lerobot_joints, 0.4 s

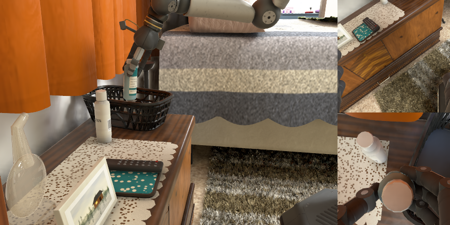R joints 9 23 28 85 -45 -72 142, 554 -567 225, 37 -25 -89, -57 -82 -1, 31, tips 0 -22 144, 23 17 145, 0 27 147, -23 17 145. L joints -18 37 -15 123 -47 -15 90, 364 61 254, 34 -77 -54, -92 -17 -35, 126, tips 0 76 145, 23 -74 147, 0 -74 147, -23 -74 147. Torso joints 694. Camera 1036 353 414, -54 -79 -31, -83 56 0
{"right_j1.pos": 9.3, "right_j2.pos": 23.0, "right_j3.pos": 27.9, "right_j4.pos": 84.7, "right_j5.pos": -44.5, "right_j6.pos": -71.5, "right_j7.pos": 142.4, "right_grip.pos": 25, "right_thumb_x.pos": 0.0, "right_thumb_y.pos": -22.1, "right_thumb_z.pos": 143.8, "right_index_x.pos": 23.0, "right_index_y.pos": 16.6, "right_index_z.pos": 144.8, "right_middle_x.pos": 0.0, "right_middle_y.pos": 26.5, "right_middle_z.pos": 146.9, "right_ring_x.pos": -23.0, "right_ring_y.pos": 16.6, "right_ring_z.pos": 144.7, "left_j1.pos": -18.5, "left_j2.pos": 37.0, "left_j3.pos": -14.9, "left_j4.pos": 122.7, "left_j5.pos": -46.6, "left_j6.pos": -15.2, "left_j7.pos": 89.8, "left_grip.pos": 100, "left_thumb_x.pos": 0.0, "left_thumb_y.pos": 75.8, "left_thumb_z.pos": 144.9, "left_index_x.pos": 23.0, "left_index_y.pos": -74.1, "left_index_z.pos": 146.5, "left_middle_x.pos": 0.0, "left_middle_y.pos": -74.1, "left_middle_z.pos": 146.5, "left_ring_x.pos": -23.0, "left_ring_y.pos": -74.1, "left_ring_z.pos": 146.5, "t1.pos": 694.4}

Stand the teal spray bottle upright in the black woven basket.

{"right_j1.pos": 9.0, "right_j2.pos": 27.9, "right_j3.pos": 28.2, "right_j4.pos": 79.4, "right_j5.pos": -35.5, "right_j6.pos": -72.6, "right_j7.pos": 148.1, "right_grip.pos": 13, "right_thumb_x.pos": 0.0, "right_thumb_y.pos": -9.4, "right_thumb_z.pos": 139.7, "right_index_x.pos": 23.0, "right_index_y.pos": 13.8, "right_index_z.pos": 144.0, "right_middle_x.pos": 0.0, "right_middle_y.pos": 11.2, "right_middle_z.pos": 142.5, "right_ring_x.pos": -23.0, "right_ring_y.pos": 14.4, "right_ring_z.pos": 144.0, "left_j1.pos": -18.5, "left_j2.pos": 37.0, "left_j3.pos": -14.9, "left_j4.pos": 122.5, "left_j5.pos": -46.5, "left_j6.pos": -15.2, "left_j7.pos": 89.6, "left_grip.pos": 100, "left_thumb_x.pos": 0.0, "left_thumb_y.pos": 75.8, "left_thumb_z.pos": 144.9, "left_index_x.pos": 23.0, "left_index_y.pos": -74.1, "left_index_z.pos": 146.5, "left_middle_x.pos": 0.0, "left_middle_y.pos": -74.1, "left_middle_z.pos": 146.5, "left_ring_x.pos": -23.0, "left_ring_y.pos": -74.1, "left_ring_z.pos": 146.5, "t1.pos": 695.2}
